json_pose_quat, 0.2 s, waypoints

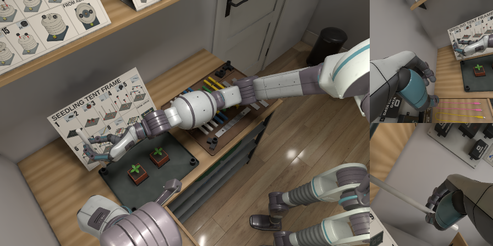R 904 -96 255, 99 -11 -1, 11 99 1, 9, tips 21 43 152, 33 72 154, 9 72 153. L 697 200 435, 0 0 -100, -94 34 0, 36, tips 21 -30 153, 34 -86 155, 9 -86 154. Base. Camera 532 304 1003, 4 -57 -82, -100 -6 -1
{"right": {"position": [0.904, -0.096, 0.255], "rotation": [0.701, 0.042, 0.711, -0.035], "gripper": 0.009, "thumb": [0.021, 0.043, 0.152], "index": [0.033, 0.072, 0.154], "middle": [0.009, 0.072, 0.153]}, "left": {"position": [0.697, 0.200, 0.435], "rotation": [0.001, 0.573, -0.819, 0.001], "gripper": 0.036, "thumb": [0.021, -0.030, 0.153], "index": [0.034, -0.086, 0.155], "middle": [0.009, -0.086, 0.154]}, "base": [0.000, 0.000, 0.000]}

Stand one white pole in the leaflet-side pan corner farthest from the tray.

{"right": {"position": [0.913, -0.095, 0.236], "rotation": [0.706, 0.038, 0.706, -0.033], "gripper": 0.000, "thumb": [0.026, 0.076, 0.138], "index": [0.030, 0.055, 0.147], "middle": [0.008, 0.057, 0.146]}, "left": {"position": [0.697, 0.199, 0.435], "index": [0.034, -0.086, 0.154], "middle": [0.009, -0.087, 0.154]}}
